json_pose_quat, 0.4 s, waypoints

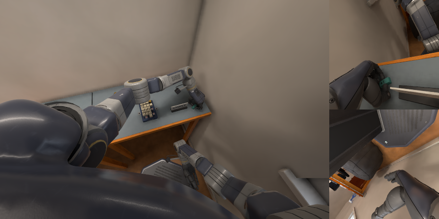R 108 -149 656, -73 -62 27, -19 -19 -96, 96, tips 15 -12 123, 21 106 124, 4 106 125, -13 107 122, -28 104 102. L 543 -25 802, -2 -6 -100, 36 93 -6, 5, tips 18 -31 107, 19 -59 108, 6 -43 72, -9 -40 63, -21 -40 57. Base. Camera 98 23 1437, 48 18 -86, 34 -94 0
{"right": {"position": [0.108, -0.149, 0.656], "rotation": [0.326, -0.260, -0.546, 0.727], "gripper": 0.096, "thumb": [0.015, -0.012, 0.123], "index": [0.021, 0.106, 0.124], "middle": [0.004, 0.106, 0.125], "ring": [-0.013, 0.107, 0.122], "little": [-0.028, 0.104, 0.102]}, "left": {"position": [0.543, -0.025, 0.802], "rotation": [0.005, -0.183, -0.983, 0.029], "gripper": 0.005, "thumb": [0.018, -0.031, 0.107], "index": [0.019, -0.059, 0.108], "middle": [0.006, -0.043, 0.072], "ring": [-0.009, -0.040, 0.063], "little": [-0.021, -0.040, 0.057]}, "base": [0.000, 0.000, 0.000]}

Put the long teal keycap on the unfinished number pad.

{"left": {"position": [0.532, -0.001, 0.858], "rotation": [0.004, -0.130, -0.991, 0.029], "gripper": 0.000, "thumb": [0.018, -0.033, 0.105], "index": [0.019, -0.054, 0.106], "middle": [0.006, -0.044, 0.067], "ring": [-0.009, -0.040, 0.061], "little": [-0.021, -0.040, 0.054]}}
